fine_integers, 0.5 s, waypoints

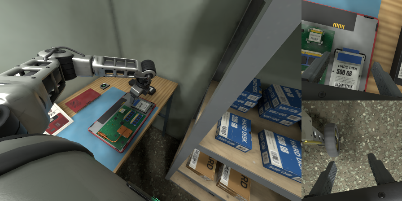R -37 -281 498, 15 -5 -99, 15 -99 8, 60. L 449 306 924, 3 38 -92, 100 -5 1, 79. Base. Head 28 47. Camera 110 37 1349, 60 32 -73, 47 -88 0
-3658,-28114,49808,30583,2451,2196,5960,44897,30588,92377,-20653,-19618,-4138,7894,0,0,0,4881,8205

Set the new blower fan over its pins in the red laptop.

-3644,-28106,49814,30579,2452,2196,5960,47039,50221,92472,-21046,-18643,-4839,7677,-1,1,-1,4875,8200
